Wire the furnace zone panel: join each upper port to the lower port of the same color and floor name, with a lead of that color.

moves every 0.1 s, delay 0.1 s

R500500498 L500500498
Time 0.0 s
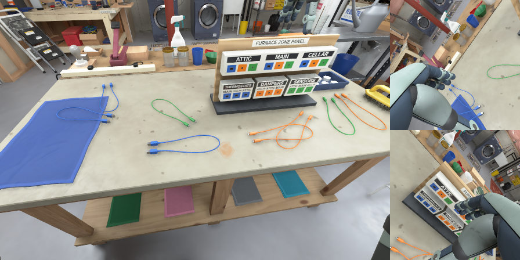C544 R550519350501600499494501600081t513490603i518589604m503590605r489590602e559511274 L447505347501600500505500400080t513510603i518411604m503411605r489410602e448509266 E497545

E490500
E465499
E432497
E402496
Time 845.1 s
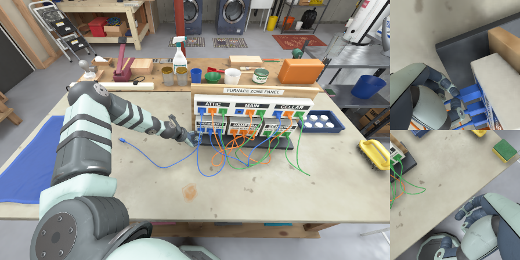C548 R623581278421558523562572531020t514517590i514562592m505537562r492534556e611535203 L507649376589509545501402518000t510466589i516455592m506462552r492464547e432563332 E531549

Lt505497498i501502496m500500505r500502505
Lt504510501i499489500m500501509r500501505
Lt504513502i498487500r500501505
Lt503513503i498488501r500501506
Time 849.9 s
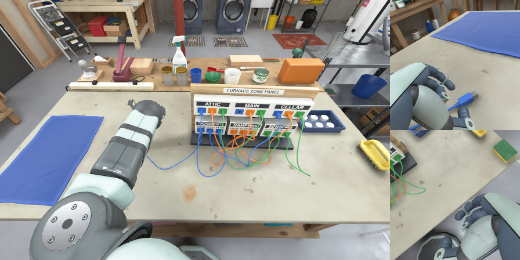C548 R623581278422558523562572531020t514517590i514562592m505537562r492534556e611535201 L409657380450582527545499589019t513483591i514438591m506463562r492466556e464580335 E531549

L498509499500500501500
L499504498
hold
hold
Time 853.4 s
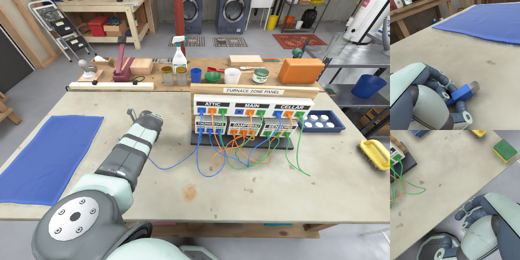C548 R623581278421558523562572531020t514517590i514562592m505537562r492534556e611535201 L405668377448582523540500592005t514475591i515450592m506463562r492466555e460594333 E531549

Lt500500499i500502499
Lt500495497i501506496m500500498r500500498
Lt501491496i502509495m500500497
Lt501493497i502507496r500500497
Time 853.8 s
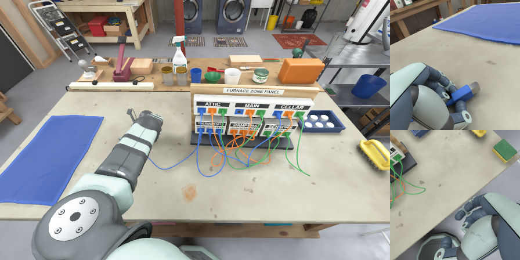C548 R623581278421558523562572531020t514517590i514562592m505537562r492534556e611535201 L405668377448582523540500592004t514474590i515452592m506463562r492466555e460594333 E531549

Lm500500497
Lt500494498i500506497m500500497r500500498
Li500507497r500500498
Lt500495499i500505498m500500497r500500498
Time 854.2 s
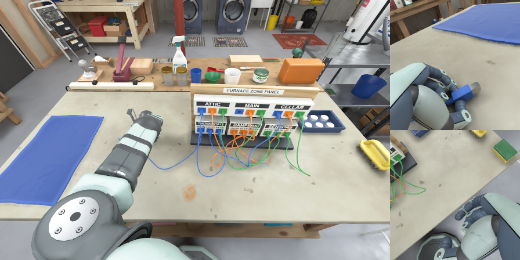C548 R623581278421558523562572531020t514517590i514562592m505537562r492534556e611535201 L405668377447582523540500592003t515474590i516452592m506463558r492466552e460594333 E531549

Li501506497r500500498
Lt501495498m500500497r500500498
Lm500499498r500499498
hold
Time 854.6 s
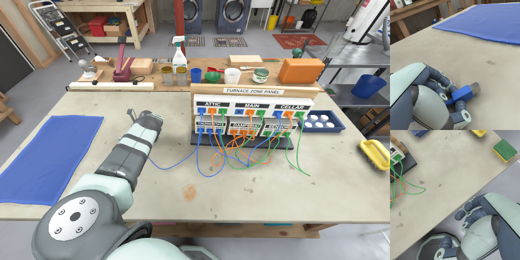C548 R623581278421558523562572531020t514517590i514562592m505537562r492534556e611535201 L405668377447582523540500592003t514474591i515452592m506463555r492466550e460594333 E531549

hold
L499497498
L499495498r500499499
L499493499
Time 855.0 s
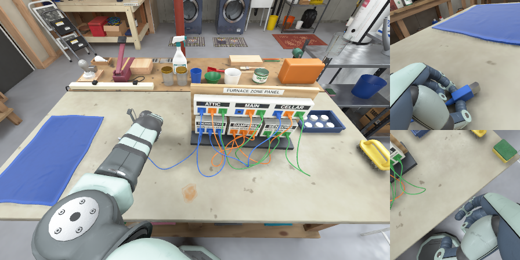C548 R623581278421558523562572531020t514517590i514562592m505537562r492534556e611535201 L405668377447582523540500592004t515474591i515452592m506462554r492465548e460594333 E531549

L500493499
L500493498
L500493498
L499493499
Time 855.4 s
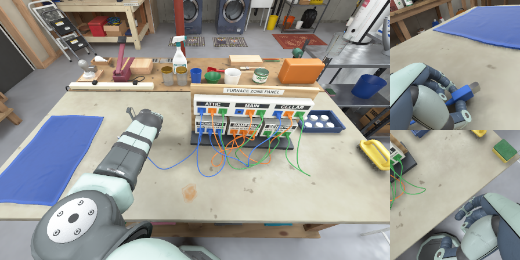C548 R623581278422558523562572531020t514517590i514562592m505537562r492534556e611535201 L405665377447582523540500592004t515474591i515452592m506462554r492464547e461591334 E531549

L499494499
L499494499
L500493498
L500493498
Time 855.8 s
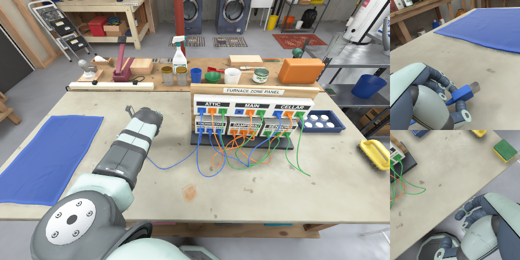C548 R623581278421558523562572531020t514517590i514562592m505537562r492534556e611535201 L405663377448582523540500592004t515474591i515452592m506462554r492464547e461588334 E531549

L499494499
L499496499
hold
hold
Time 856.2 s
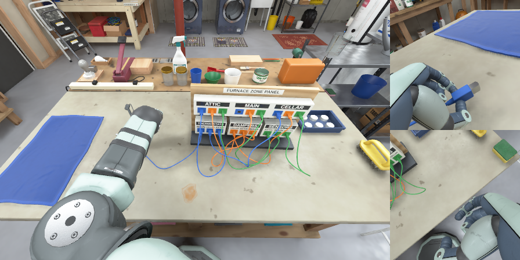C548 R623581278421558523562572531020t514517590i514562592m505537562r492534556e611535201 L405661377448582523540500592004t515474591i515452592m506462554r492464547e461586335 E531549

L500496499t500494498i501507497
L501492499t501492496i502509495
L503487498
L504482498500500499500m500500499
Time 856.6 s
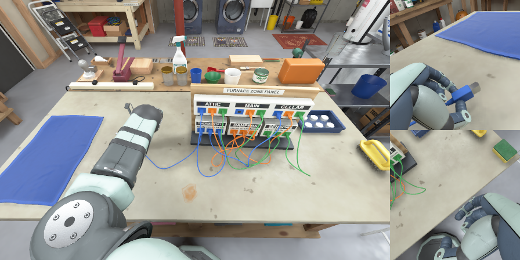C548 R623581278422558523562572531020t514517590i514562592m505537562r492534556e611535201 L406659377448582523540500592003t515474591i516453592m506462554r492464547e462584335 E531549

L505479500499502497500r500499499
L505477501499504495500
L505477502498507492500
L505479504497509489500
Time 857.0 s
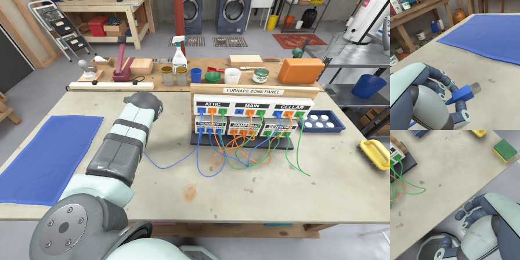C548 R623581278421558523562572531020t514517590i514562592m505537562r492534556e611535201 L408650378454585524544498590003t515474590i516453592m506462553r492464547e463574335 E531549

L505481505497510487500
L504482505497510486500e493470496
L504482506497511486500
L505482506497511486500
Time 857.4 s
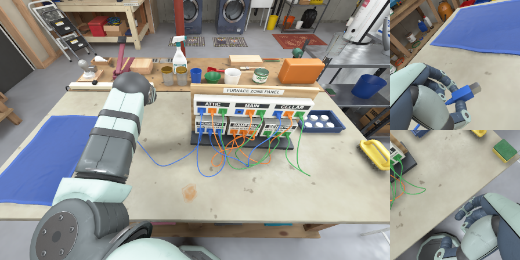C548 R623581278421558523562572531020t514517590i514562592m505537562r492534556e611535201 L411642381475593526556492582003t515474590i516453592m506462553r492463546e459559334 E531549

L505482506496511486500
L504482506496511486500
L504482507497511485500
L505483507497511485500
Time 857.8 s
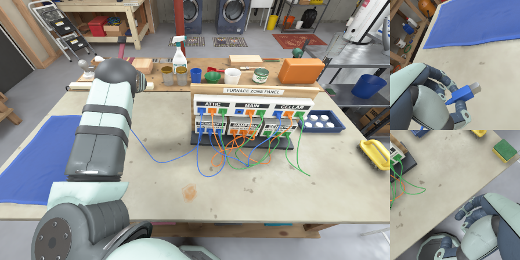C548 R623581278421558523562572531020t514517590i514562592m505537562r492534556e611535201 L414634384501597523567483572003t515474590i516453592m506462553r492463546e454549332 E531549

L505483507497511486500
L505483506497511486500
L508483504498510485500
L511483501498509485500
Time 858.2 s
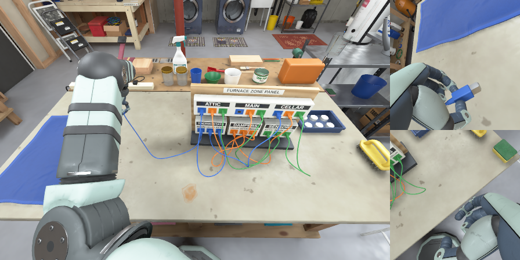C548 R623581278421558523562572531020t514517590i514562592m505537562r492534556e611535201 L418627387526595517573470561003t515474590i516453592m506462553r492463546e449545330 E531549

L516483496499508484500
L520484492501506483500
L524485488501504482500
L527485486501503482500t501491496i501510494
